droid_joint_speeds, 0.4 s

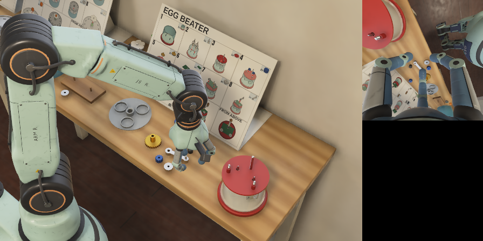R joints 36 -5 125 6 53 -164, 265 -194 157, 1 -1 -100, -56 83 -1, 40, tips 0 -32 147, 22 13 147, -23 13 147. Torso joints 249. Base. Camera -312 -646 1170, 50 41 -76, 64 -77 0

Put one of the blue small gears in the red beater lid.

[-0.33, -0.11, 0.26, -0.06, -0.17, 0.22, 0.84, 0.000, 0.016, -0.005, -0.021, -0.013, -0.007, 0.021, -0.013, -0.007, 0.000, 0.000, 0.000, 0.000]
